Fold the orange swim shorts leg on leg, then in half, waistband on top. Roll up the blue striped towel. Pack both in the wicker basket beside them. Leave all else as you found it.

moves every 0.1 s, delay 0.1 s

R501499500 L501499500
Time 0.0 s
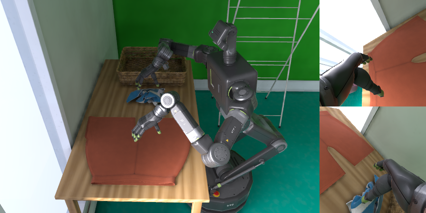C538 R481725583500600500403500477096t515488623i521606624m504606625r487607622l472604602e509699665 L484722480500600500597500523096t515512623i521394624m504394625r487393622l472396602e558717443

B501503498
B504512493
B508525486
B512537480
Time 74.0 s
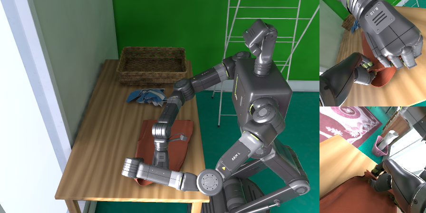C538 R504760449500600503499503400005t516540623i521559625m504560625r488556622l472557610e531703544 L476760450500600503498503400000t517454620i521439625m504440624r487443622l472442609e546710404

R501482501499500500500 L500483500498499500500r500501500
R501483501498500500500e495489504 L501484500
R501485501e495487504 L501485501499500500500
R501488501499500500500e496488502 L500488502499500500500
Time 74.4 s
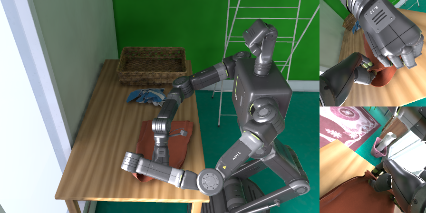C538 R504753449500600502499502400005t515540623i520560625m504559625r488556622l472556610e530700545 L476753449500600501499501400000t517454620i521438625m504440624r487444622l472442609e545708403

R502491501e497491501 L500491501
L501495501499500500500
R501498501r500498499 Li499519493m501506498
hold
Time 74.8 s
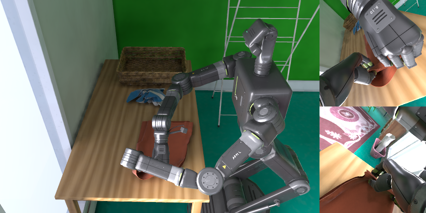C538 R504749449500600500499500400005t515540623i520560625m504559625r488556622l472556610e528696546 L476749449500600500499500400000t517454620i521438625m504440624r487444622l472442609e545706402

Li500519493
Lt502480490m500506497l500501500
R501495500 L501495500r500501500
R501491499 L500491500
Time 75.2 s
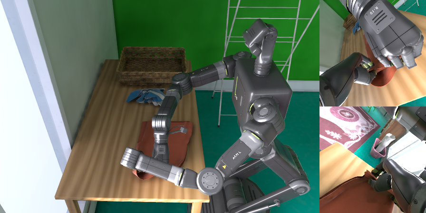C538 R504749449500600500499500400004t515540623i520560625m504559625r487555622l472556610e528696546 L476749449500600499499499400000t518454620i521439626m504441624r487444622l472442609e545706402

R500486499 L500486499m500506498
R499484499 L500484498
R499481498 L501482498i498520493
R499480498 L501481498t501479489m501506497r500501500l500501500
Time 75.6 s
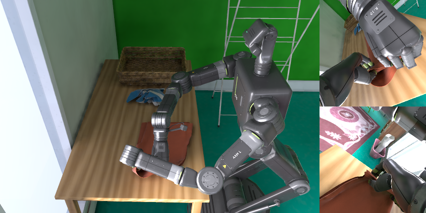C538 R503744448500600500499500400004t515540623i520560625m504559624r487555622l472556610e528694546 L475744449500600499499499400000t518453621i522439626m504442624r487445622l472443609e544704402

R499479499e497484498 L500478499500501500500
R499477499499500500500e495478499 L500476499i498520492m501506497
R500475500e496479500 L501476500
R500475501i500481493 L501476500
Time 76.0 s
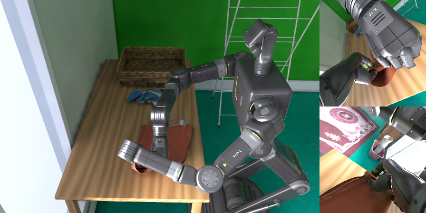C538 R503735447500600500499500400004t515540623i520560625m504559624r487555622l472556610e526687545 L475735448500600499498499400000t517454621i521439626m504442624r487446622l472444609e543701401

R501474501 L501474501
R501475501m501492497 L501474501
R501475502t504528487e498482500 L501475502
R501475503e498477502 L501476503
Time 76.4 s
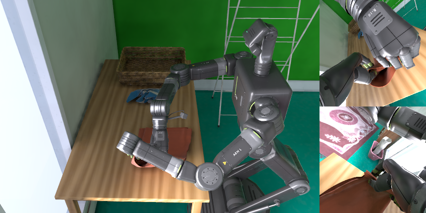C538 R503725448500600500499500400005t515540623i520559626m504559625r487555622l472556610e525682546 L475725448500600499498499400000t517454621i520439626m504442624r487446622l472444609e541697401

R501477503r500498500l500499500e498479500 L501478504
R501479503i500481492m500491496 L501478503
R501481503t503528486 L501481503
R501481503i500480492 L501481503
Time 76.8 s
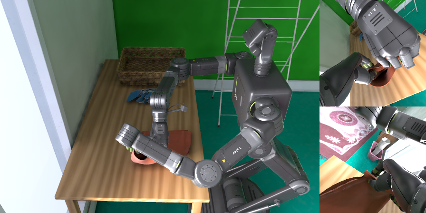C538 R502718448500600500499500400004t516540623i520559626m504559625r487554622l472555610e524673547 L475718448500600499498499400000t517454621i520439626m504442624r487446622l472444609e540693401

R501484504 L501485504e498491500
R501487504e500488501 L501487503
R502491502 L501491502
hold
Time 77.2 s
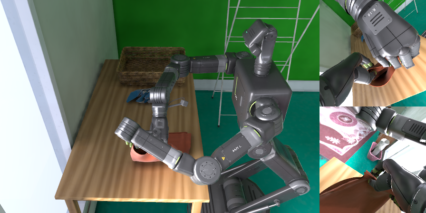C538 R502711449500600500499500400004t516540623i521559626m504559625r487554622l472555610e524669548 L475712449500600499498499400000t517454621i520439626m504442624r487446622l472444609e538690401

hold
R501499501
hold
R501499503 L502499503
R501499507 L502499507
R501499512499500500500 L501499511
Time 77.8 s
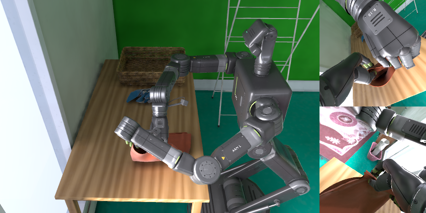C538 R502711449500600500499500400004t516540623i521559626m504559625r487554622l472555610e524668548 L475711450500600499498499400000t517454621i520439626m504442624r487446622l472444609e538689402

R501499514 L501499514499500500500
R501500515499500500500 L501500515
R500500516498501500500 L501500516498500500500
R500501517 L501501517
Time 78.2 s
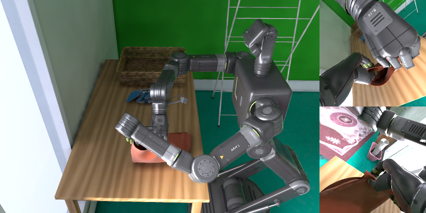C538 R502711454500600499499499400004t516540623i521559626m504559625r487554622l472555610e524669553 L475711455500600499498499400000t517454621i520439626m504442624r487446622l472444609e537690404

R501502518498500500500 L500501519498499501500
R501502519 L500503519498500501500
R501503520498500500500e501504521 L501504519498500500500
R501503521497500500500e502504524 L501504521498500500500
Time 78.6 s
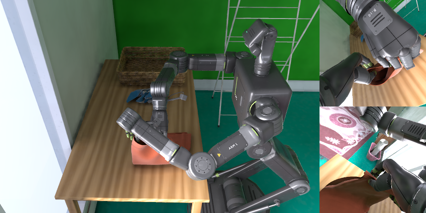C538 R502712461500600496498496400004t516540623i521559626m504559625r487554622l472555610e524672561 L475712462500600496499496400000t517454621i520439626m504442624r487446622l472444609e535690407

R501505522497500500500 L501504522497500500500
R500505522497500500500 L501504522497500501500
R500506523497500500500 L501506522497500501500
R501507522497500500500 L501507522497500500500
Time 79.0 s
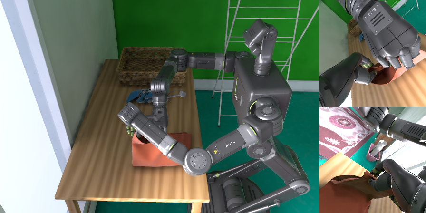C538 R502715470500600492498492400004t516540623i521559626m504559625r487554622l472555610e525674571 L475715470500600492499492400000t517454621i520439626m504442624r487446622l472444609e532691412

R501509523497500500500 L501509523497500500500
R501511523496500500500 L500511523496500500500
R500513523496500500500 L500513523496500500500
R500514523496500500500 L500514523496500501500
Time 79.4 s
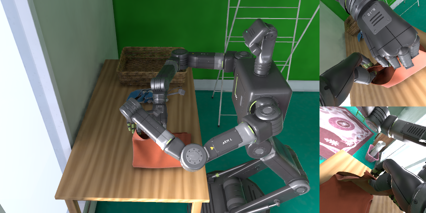C538 R502719479499599487498487401004t516540623i521559626m504559625r487554622l472555610e527679582 L475719479500599487498487401000t517454621i520439626m504442624r487446622l472444609e530692418

R501516523496500500500e511515524 L501516523496500501500
R501516522495500500500e512514523 L501516522495500500500
R501517521495500500500 L501516521495500500500
R501517521495500500500 L501516521495500501500
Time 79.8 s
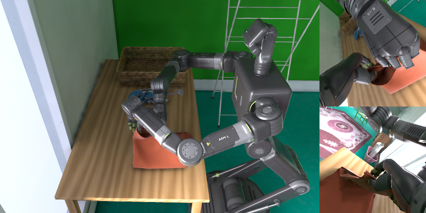C538 R502725487499598482498482402004t516540623i521559626m504559625r487554622l472555610e532685592 L475725487500598482499482402000t517454621i520439626m504442624r487446622l472444609e528693426

R501517520495500500500 L501517520495500501500
R500516520495500500500 L500516519495500500500
R500517519495500500500 L500516519495500500500
R500518518495500500500 L500517518495500501500
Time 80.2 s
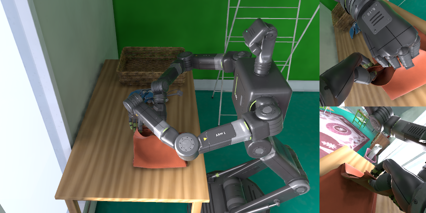C538 R502732495499597474498474403004t516540623i521559626m504559625r487554622l472555610e538693600 L475732495499597475499475403000t517454621i520439626m504442624r487446622l472444609e526694434

R501517517495500500500 L501517517495500501500
R501518516495500500500 L501517515495500500500m500506498
R501517515495500500500 L501516515495500500500
R501517515495500500500 L500517514495500501500
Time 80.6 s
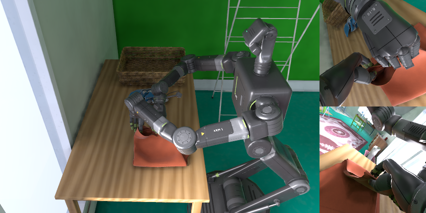C538 R501740503499594466498466406004t516540623i521559626m504559625r487554622l472555610e544700605 L474741503500594467499467406000t517454621i520439626m504442624r487446622l472444609e526695443

R500515513495500500500 L501516514496500501500
R501515512496500500500e511511506 L501514512496500500500
R501514512496500500500e509509505 L501513512496500500500e500497520
R501513511497500500500t503528486 L501513511497500501500e499494518
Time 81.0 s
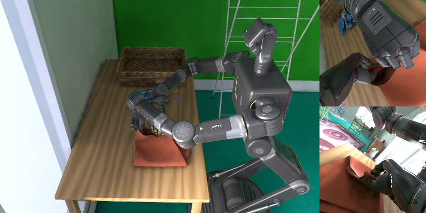C538 R501747508499592460498460408004t516540623i522559626m504559625r487554622l472555610e550706608 L474747509499592461499461408000t517454621i520439626m504443624r487446622l472444609e526696452

R501512510497500500500 L501512510498500501500e499494516
R501512509497500500500 L501511509498500500500e501494517
R502512508498500500500 L501511508498500500500r500501500e501496517
R501509507498500501500 L501509507498500501500e501497516
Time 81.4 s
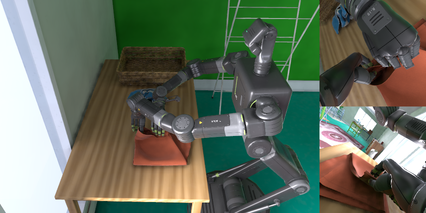C538 R502753514499590456498456410004t516540623i522559626m504559625r487554622l472555610e554710609 L474753514500590456499456410000t517454621i520439626m504443624r487446622l472444609e526693459

R501508506498500500500 L501508506498500501500
R501506505 L502506504
R501503502 L502503502
L501500500500500500500
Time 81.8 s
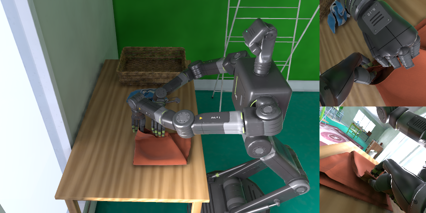C538 R502757517499588453498453412004t516540623i522559626m504559625r487554622l472555610e556712610 L474757517499589454499454411000t517454621i520439626m504443624r487447622l472444609e527693465

hold
L501498499
Ll500501500
hold
hold
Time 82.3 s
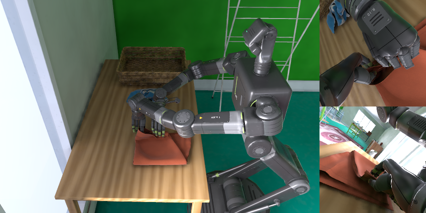C538 R502758517499588453498453412004t516540623i522559626m504559625r487554622l472555610e556713610 L474758517499589454499453411000t517454621i520439626m504443624r487447622l472444609e527693465

R500499498 L501499498
hold
hold
hold
R501498499501500501500t503527487i498481493m501491497 L501499499501500500500t502479490r500499500l500499500
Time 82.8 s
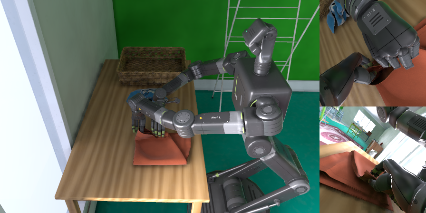C538 R501758516499588453498453412004t516540623i522559626m504559625r487554622l472555610e556713610 L474758516499589454499454411000t517454621i520439626m504443624r487447622l472445609e527693465

R501498500502500501500t501516493i499488495m501494498r500501499l500503500 Lt500490496i500513496m500503499r500497500l500497500
R501498500503500500500t499499499i500498498m500501499r500507499l501506500 L501498500502500500500t499507501i501503498m500497500r500492500l500493500
R501498500t499494501i501500499m500501500r500506499l500505499 L501498500502500500500t498512503i501501499m500497501r500494500
R501498500502500500500t499488501i500506500m500507500r501509500l501506499 L501498500502500500500t498519503i501495499m500491501r500492500l500491500
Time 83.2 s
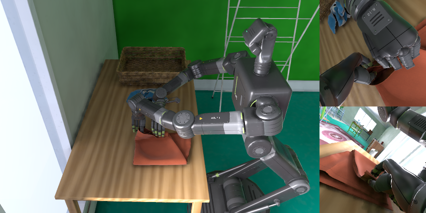C538 R501757517499590456499455410006t516539623i521560626m504559625r487556622l473557610e556712610 L474758517499589455499455411000t517456622i520439626m504442624r487444622l472442609e527693464

R501498500503500500500t499492501i500504501m500504501r500504500l499505500 L501498500502500500500t499513502i500496500m500496501r500497500l500496500
R501498500503500500500t500489500i500508500m500507500r500507500l500509500 L501498500502500500500t500510500i500493500m500493500r500493500l500493500
R501498500503500500500t500498500i500502500m500501500r500502500l499505500 L501498500502500500500t500501500i500499500m500499500r500497500l500498500
R501498500503500500500t500495500i500506500m500506500r500507500l500508500 L501498500502500500500t500505500i500494500m500494500r500492500l500493500e498496497
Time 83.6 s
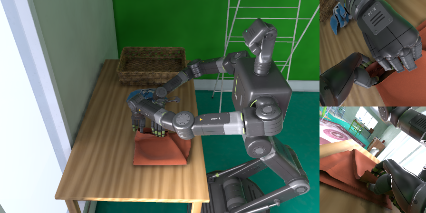C538 R501757517499591459498459409026t515525625i521566626m504566625r487566621l473567609e555710610 L474757517499591458499458409025t515474624i521434625m504434625r487435622l472433609e527694463

R501498500503500501500t500501500i500502500m500502500r500503500l500503500 L501497500502500500500t500502500i500498500m500498500r500497500l500497500e498495497
R502498500503500500500t500494500i500507500m500507500r500508500l500508500 L501497499502500500500t500507500i500492500m500493500r500492500l500492500e499497497
R501497500503500500500t500499500i500501500m500501500r500502500l500502500 L501498500503500500500t500502500i500498500m500498500r500498500l500498500
R501498500503500500500t500494500i500506500m500506500r500506500l500506500 Lt500506500i500494500m500493500r500494500l500494500
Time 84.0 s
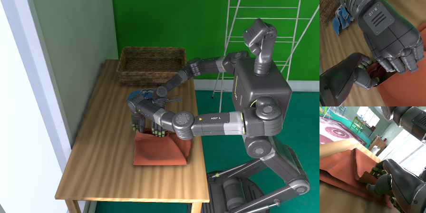C538 R502757517499593462499462407031t515524625i521570626m504570625r487571622l473572609e554709611 L474757518499592460499460408031t515476624i521430625m504430625r487429622l472428609e526692462

Rt500490500i500510500m500510500r500509500l500509500 L501499500502500500500t500510500i500490500m500490500r500490500l500491500
R501499500502499500500t500488500i500512500m500512500r500512500l500511500 Lt500512500i500488500m500488500r500488500l500489500
hold
R501498499500500500500m500504500l500504500 Ll500496500
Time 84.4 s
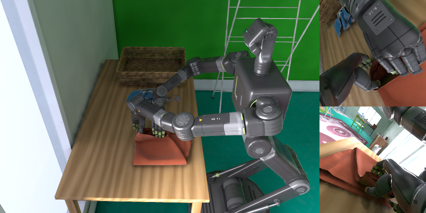C538 R502757518499594466499466406055t515512625i521582626m504582625r487583622l473584609e553707611 L474757518499593462499462407055t515488625i521417625m504418625r487417622l472415609e526693461

hold
hold
hold
R501500501503500500500 L501498501502500500500
R501500503505500500500 L501497503503500500500
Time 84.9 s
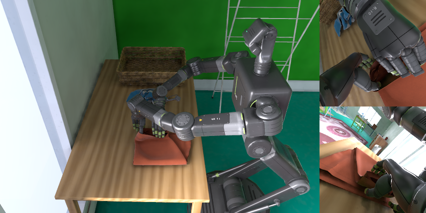C538 R502757518499594465499465406060t515509625i521584626m504584625r487585622l473587609e553707611 L474757518499593462499462407060t515490624i521416625m504416625r487415622l472413609e526693461

R500500504507500501500 L502497504504500500500
R501501505507500500500 L502497505505499500500
R501501506507500500500 L502498505505499500500e499498498
R501501506507500500500 L501497506505500500500e499496499
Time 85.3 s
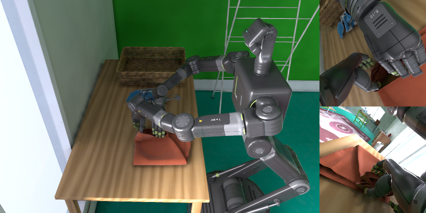C538 R502757520499596473499473404060t515509625i521584626m504584625r487585622l473587609e552704611 L474756520500595467499467405060t515490624i521416625m504416625r487415622l472413609e526694460

R501500507508500500500 L501497506505500500500e499498499
R501500508508500500500 L502498507506500500500
R502500509507500500500 L502497507506500500500
R502500509507500500500 L502497508506500500500
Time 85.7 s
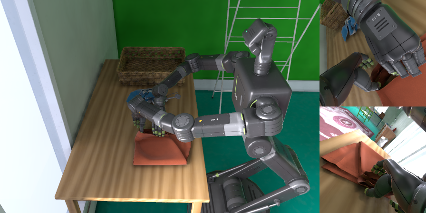C538 R502758523499598483499483402060t515509625i521584626m504584625r487585622l473587609e550701612 L475756523500596473499473404060t515490624i521416625m504416625r487415622l472413609e526693459

R502500510506500500500 L502497509506500500500e500499500
R502500512506500500500 L503497511506500500500e500498500
R502500513506500500500 L502496511507499500500
R502500513506500500500 L503496512507498500500
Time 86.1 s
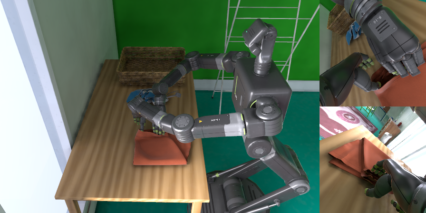C538 R502759529500600493499493400060t515509625i521584626m504584625r487585622l473587609e550699613 L475755528500598483499483402060t515490624i521416625m504416625r487415622l472413609e526693458

R502500513504500500500e502492505 L504496510506498500500
R502499514503500500500 L504496509506498500500
R503497516502501500500 L504495506505497500500
R504495517501502500500 L505493503504496500500
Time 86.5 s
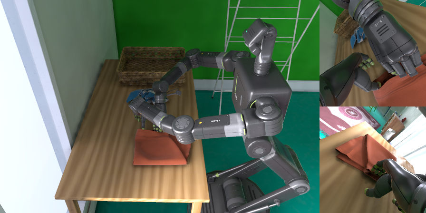C538 R503759534500600498499498400060t515509625i521584626m504584625r487585622l473587609e551696615 L476754533501600491501491400060t515490624i521416625m504416625r487415622l472413609e526695457

R505490518500504500500 L505490501503495501500
R505485518500507500500 L506488501503494501500
R505482518500509500500 L507485501503493500500
R506480518500510500500 L508484501503492500500
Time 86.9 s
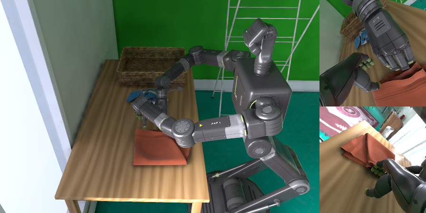C538 R504756543500600499493499400060t515509625i521584626m504584625r487585622l473587609e557693621 L478751535500600497509497400060t515490624i521416625m504416625r487415622l472413609e526695452

R505479518501511500500 L507484501502491500500
R504479518501511500500 L507484500502491500500
R503481517500511500500 L507484499501491500500
R502483516500511500500 L507486498500491500500
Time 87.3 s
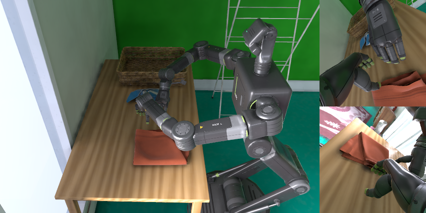C538 R506748551499600500477500403060t515509625i521584626m504584625r487585622l473587609e564688628 L481745536501600500521500402060t515490624i521416625m504416625r487415622l472413609e525693446

R501485515500510500500 L507487498500491500500
R501486515500509500500 L506488496500491500500
R501486514500510500500 L506488494500490500500
R501486513500510500500 L506487493500490500500
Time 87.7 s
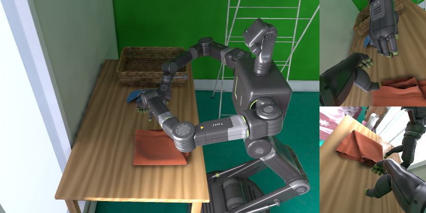C538 R506742557499600500465500406060t515509625i521584626m504584625r487585622l473587609e571684632 L483740535501600500532500405060t515490624i521416625m504416625r487415622l472413609e524690442

R501486513500510500500 L506487491500491500500
R501486513500509500500 L507489491500491500500
R501487512501509500500 L506489490500491500500
R501488511501509500500 L506489489500491500500
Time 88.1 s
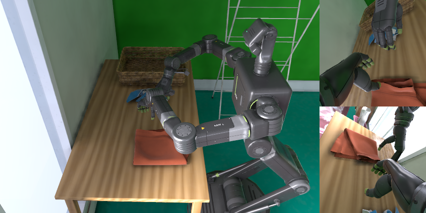C538 R506736564499600500450499413060t515509625i521584626m504584625r487585622l473587609e576681635 L485735532501600500547500412060t515490624i521416625m504416625r487415622l472413609e524687437

R501488511500510500500 L505489488500491500500
R501488511500510500500 L506490488500491500500
R501489510500509500500 L505490487500491500500
R501490509500509500500 L505490487500491500500
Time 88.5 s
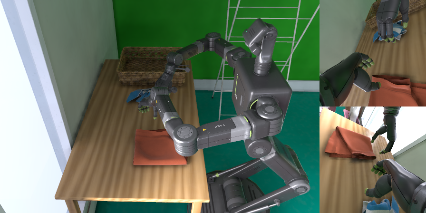C538 R507732569499600500439500421060t515509625i521584626m504584625r487585622l473587609e581679636 L487731528500600500558500418060t515490624i521416625m504416625r487415622l472413609e524684432

R501490509500508500500 L504491486500491500500
R501490508500508500500 L505491487500491500500
R501491507500508500500 L504492486500492500500
R501492506500507500500 L504492487500493500500
